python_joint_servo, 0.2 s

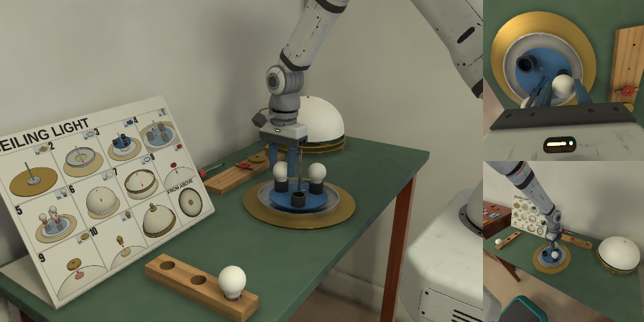R joints 10 40 106 1 33 79, 575 -87 77, 0 0 -100, 100 2 0, 42. Torso joints 516. Base. Camera -10 744 497, 61 -70 -37, -76 -65 -1
arm.servo_j([0.170, 0.701, 1.856, 0.009, 0.584, 1.374])
arm.gripper.move(0.042)
torso.move(0.516)
base.move(0.000, 0.000, 0.000)

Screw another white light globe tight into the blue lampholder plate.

arm.servo_j([0.170, 0.702, 1.855, 0.009, 0.584, 1.370])
arm.gripper.move(0.056)
